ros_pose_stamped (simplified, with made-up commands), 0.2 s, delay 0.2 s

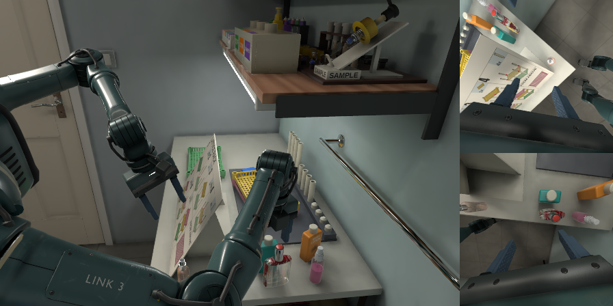R 549 -235 184, 3 4 -100, 98 -22 2, 86. L 397 -43 247, 28 -14 -95, -95 8 -29, 65. Base. Camera 157 -590 670, 55 71 -44, 79 -61 0
right_pose: {position: {x: 0.5491, y: -0.2351, z: 0.1838}, orientation: {x: -0.780, y: -0.625, z: -0.023, w: 0.008}}
right_gripper: {position: 0.0860}
left_pose: {position: {x: 0.3966, y: -0.0431, z: 0.2466}, orientation: {x: -0.662, y: 0.733, z: -0.149, w: 0.057}}
left_gripper: {position: 0.0651}
base: {forward: 0.0000, left: 0.0000, turn_left: 0.000}

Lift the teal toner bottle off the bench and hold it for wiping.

right_pose: {position: {x: 0.5985, y: -0.1897, z: 0.1603}, orientation: {x: -0.849, y: -0.528, z: -0.001, w: -0.002}}
left_pose: {position: {x: 0.3913, y: -0.0522, z: 0.2198}, orientation: {x: -0.765, y: 0.619, z: -0.171, w: 0.054}}
base: {forward: -0.0001, left: 0.0002, turn_left: 0.000}
